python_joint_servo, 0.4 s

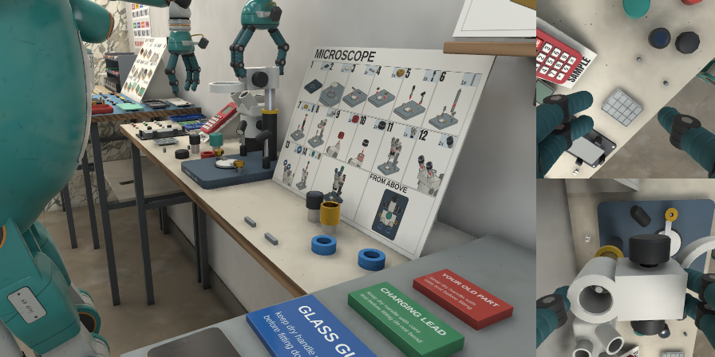R joints 94 28 -67 71 -91 95 61, 513 -9 235, 0 1 -100, -100 -2 0, 84, tips 0 -51 146, 12 51 147, -12 50 147. L joints 77 76 -72 109 -88 81 -94, 428 292 174, -1 0 -100, -80 -60 1, 54, tips 0 36 146, 12 -35 146, -12 -35 147. Torso joints 487. Base. Camera 34 -898 305, 46 83 -31, 87 -49 0
right.servo_j([1.642, 0.490, -1.172, 1.243, -1.595, 1.652, 1.066])
right.gripper.move(0.084)
right.move_thumb(0.000, -0.051, 0.146)
right.move_index(0.012, 0.051, 0.147)
right.move_middle(-0.012, 0.050, 0.147)
left.servo_j([1.343, 1.324, -1.260, 1.894, -1.532, 1.413, -1.640])
left.gripper.move(0.054)
left.move_thumb(0.000, 0.036, 0.146)
left.move_index(0.012, -0.035, 0.146)
left.move_middle(-0.012, -0.035, 0.147)
torso.move(0.487)
base.move(0.000, 0.000, 0.000)

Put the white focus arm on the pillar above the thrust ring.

right.servo_j([1.603, 0.479, -1.193, 1.245, -1.620, 1.614, 1.066])
right.gripper.move(0.069)
right.move_thumb(0.000, -0.016, 0.140)
right.move_index(0.012, 0.023, 0.144)
right.move_middle(-0.012, 0.023, 0.144)
left.servo_j([1.342, 1.325, -1.261, 1.895, -1.532, 1.412, -1.640])
left.move_thumb(0.000, 0.036, 0.145)
